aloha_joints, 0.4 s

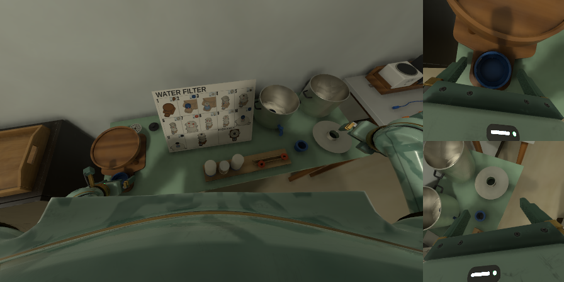R joints -22 39 23 129 49 -103 -97, 336 -512 248, 42 -43 -80, -71 -70 1, 110. L joints -36 36 -1 108 23 -42 -138, 260 399 35, 52 7 -85, 13 -99 0, 110. Torso joints 410. Base. Head -1 63. Camera 106 -1 706, 45 -1 -89, -2 -100 0
[-0.629, 0.623, -0.010, 1.885, 0.400, -0.732, -2.417, 1.00, -0.379, 0.689, 0.401, 2.246, 0.856, -1.790, -1.685, 1.00, 0.410, 0.000, 0.000, 0.000, -0.021, 1.103]

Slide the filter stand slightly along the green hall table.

[-0.618, 0.618, -0.020, 1.862, 0.389, -0.715, -2.422, 1.00, -0.379, 0.688, 0.401, 2.246, 0.856, -1.789, -1.685, 1.00, 0.410, 0.000, 0.000, 0.000, -0.021, 1.103]
